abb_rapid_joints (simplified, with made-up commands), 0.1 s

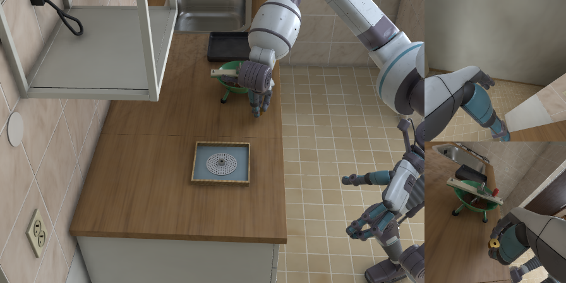R joints 8 138 23 116 -58 99 -1, 559 -388 63, 1 -1 -100, -76 -65 0, 20, tips 22 37 153, 33 79 154, 9 76 154. L joints 15 123 47 144 -112 75 -10, 622 199 218, 67 -46 -59, -45 -88 17, 119, tips 21 14 152, 30 -130 154, 6 -130 154. Torso joints 275. Base. Camera 1248 831 1216, -28 -67 -68, -91 41 -3
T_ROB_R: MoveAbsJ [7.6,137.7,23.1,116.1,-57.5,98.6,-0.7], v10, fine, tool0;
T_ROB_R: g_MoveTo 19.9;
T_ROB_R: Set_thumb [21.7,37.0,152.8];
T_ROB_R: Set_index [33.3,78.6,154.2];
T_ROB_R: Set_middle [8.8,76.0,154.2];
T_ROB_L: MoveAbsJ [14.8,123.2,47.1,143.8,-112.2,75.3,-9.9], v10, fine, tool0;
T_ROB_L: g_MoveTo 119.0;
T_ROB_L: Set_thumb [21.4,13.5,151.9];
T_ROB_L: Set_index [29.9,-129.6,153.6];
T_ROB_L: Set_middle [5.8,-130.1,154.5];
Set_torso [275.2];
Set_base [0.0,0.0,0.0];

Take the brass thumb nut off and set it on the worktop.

T_ROB_R: MoveAbsJ [4.6,136.5,23.1,114.2,-53.9,97.4,7.0], v150, fine, tool0;
T_ROB_R: g_MoveTo 4.9;
T_ROB_R: Set_thumb [25.4,71.1,139.7];
T_ROB_R: Set_index [30.3,60.5,147.4];
T_ROB_R: Set_middle [8.2,60.1,147.0];
T_ROB_L: MoveAbsJ [15.0,122.8,47.1,143.8,-112.2,75.3,-10.2], v20, fine, tool0;
Set_base [-0.1,0.1,0.0];
